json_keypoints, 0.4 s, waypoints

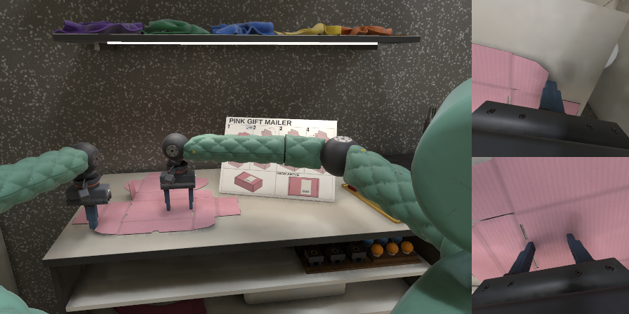R 902 93 15, 0 0 -100, 32 95 0, 64. L 894 360 19, 0 1 -100, 32 95 1, 0. Base. Camera -30 325 505, 86 -41 -32, -43 -90 0
{"right": {"points": [901.4, 93.1, 134.8, 888.6, 53.2, 14.8, 915.0, 132.7, 14.8]}, "left": {"points": [894.3, 358.8, 139.1, 897.4, 369.1, 19.2, 890.9, 350.2, 19.0]}, "base": [0.0, 0.0, 0.000]}

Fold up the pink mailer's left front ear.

{"right": {"points": [901.3, 92.8, 121.3, 888.0, 53.1, 1.2, 914.4, 133.0, 1.4]}, "left": {"points": [895.8, 363.8, 161.5, 893.5, 356.2, 41.4, 887.1, 337.4, 44.3]}, "base": [0.0, 0.0, 0.001]}
